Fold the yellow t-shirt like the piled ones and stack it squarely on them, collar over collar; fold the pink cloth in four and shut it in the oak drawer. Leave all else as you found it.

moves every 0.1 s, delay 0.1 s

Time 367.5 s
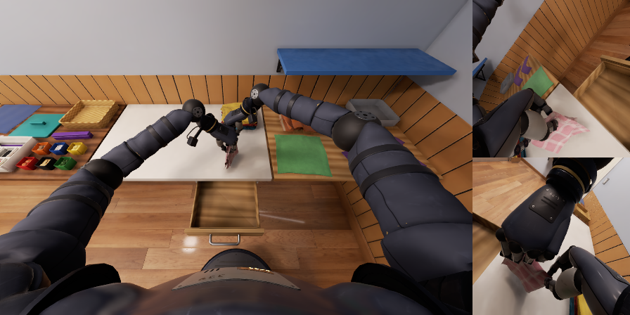C553 R494628378505600500401505513000t516540623i516555624m507545563r490543556l478542551e569566320 L489629356501599513401499516000t515460623i516444624m506455563r490457557l478458551e409591303 E500553

R496500488499499500500 L497499488500499500500
R496500487 L497499487500498500500
R495499486500499500500 L496499486
R494499486500498500500 L496499485500499500500
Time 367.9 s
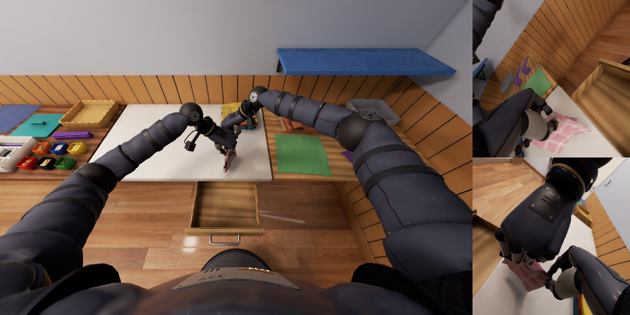C553 R493628372505600499401505512000t516540623i516555624m507545563r490543556l478542551e571565319 L488628351501599514401499513000t515460623i516444624m506455563r490457557l478458551e404592300 E500553

R494499486500498500500 L496499484500499500500
R494500484 L496499484499498500500
R493499484500499500500 L495499484499498500500
R493499483500498500500e504495500 L494499483500498500500
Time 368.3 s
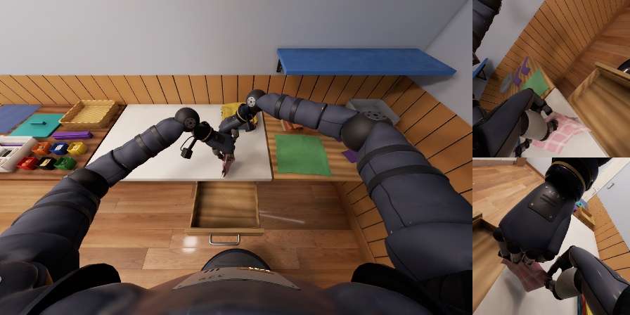C553 R490628366505600499401505510000t516540623i516555624m507545563r490543556l478542551e573565319 L486628344500599513401499511000t515460623i516444624m506455563r490457557l478458551e400593296 E500553

R492500483500498500500e503495500 L494500482500498499500
R492500482500498500500e504497499 L494500482500498499500
R491500482e503498499 L493500482500498500500
R491500481499498500500e501497500 L493500481
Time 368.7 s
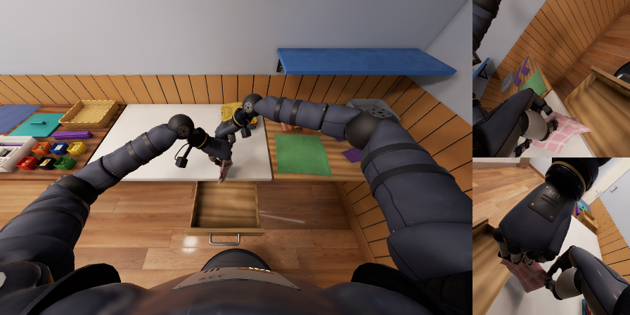C553 R487628359505600500400505507000t516540623i516555624m507545563r490543556l478542551e575563319 L484628337501599514400500508000t515460623i516444624m506455563r490457557l478458551e394593291 E500553

R490500480 L493500481499498500500
R489500480500498500500 L491501480499498500500
R488501480500498500500 L491501479500498500500
R487502479500498501500 L490502478500498500500
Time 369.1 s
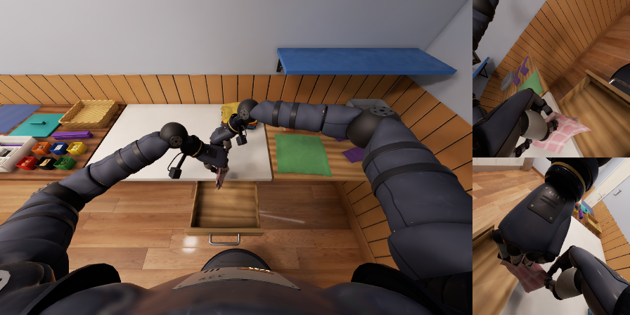C553 R482628350505600500400505504000t516540623i516555624m507545563r490543556l478542551e574562319 L480628328500599513400500505000t515460623i516444624m506455563r490457557l478458551e389593285 E500553

R487503478500498501500 L490503478500498500500
R488504479500498500500 L490503479500498500500
R488504480 L490503480500498500500
R487504481500498500500 L489504481499498500500
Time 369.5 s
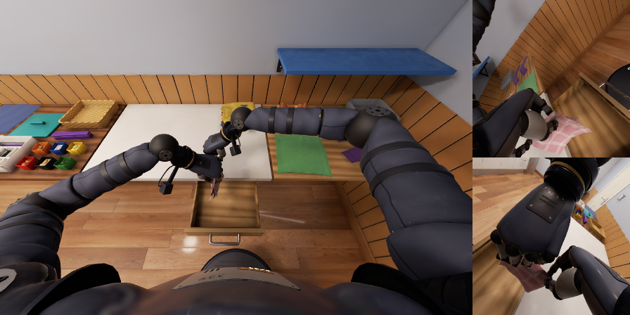C553 R477629341505600500400505502000t516540623i516555624m507545563r490543556l478542551e572562320 L476629319500599514400500502000t515460623i516444624m506455563r490457557l478458551e382592278 E500553

R487504482e492496502 L489505482499498500500
R488504483500498500500e491497502 L489505484500498500500
R488504485 L490505485
R488507486500499500500 L490507486500499500500
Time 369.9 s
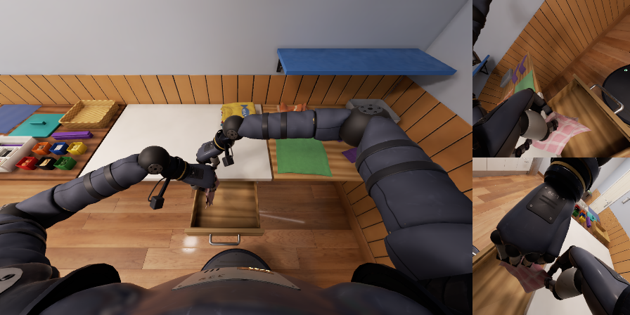C553 R472631334505600500400505499000t516540623i516555624m507545563r490543556l478542551e568562320 L471631312500599513400500499000t515460623i516444624m506455563r490457557l478458551e377590271 E500553

R489509487500499500500 L490509487
R489511487 L490512488500499500500
R489513489 L490513488
R490514490500499500500 L491514489
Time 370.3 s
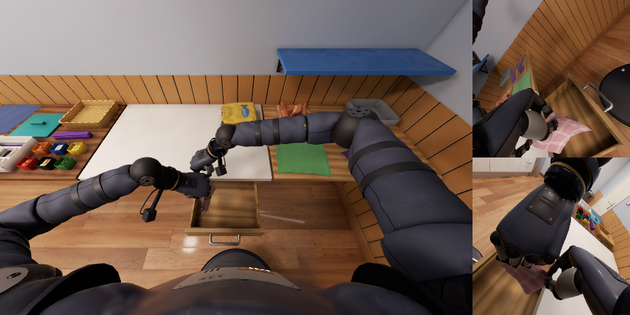C553 R467635328505600500400505498000t516540623i516555624m507545563r490543556l478542551e564565321 L467636306500599513400500498000t515460623i516444624m506455563r490457557l478458551e373588264 E500553

R491514491 L492514491500499500500
R493514494 L493514494
R494513496 L494513496
R495513498 L494513498
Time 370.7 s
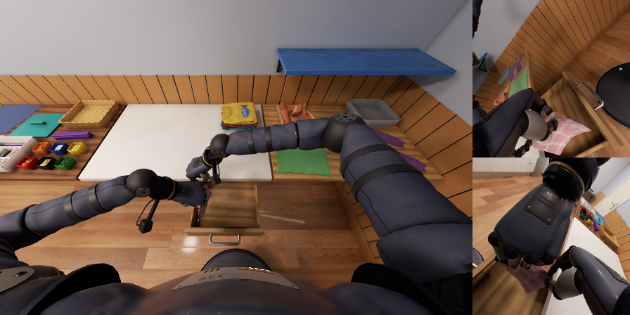C553 R463641325505600500400505497000t516540623i516555624m507545563r490543556l478542551e560569320 L464642303500599513400500497000t515460623i516444624m506455563r490457557l478458551e371587260 E500553

R495513498 L495513499
R496512499 L496512499
R497512499e495505499 L497512499
R497511500e495504499 L497511499
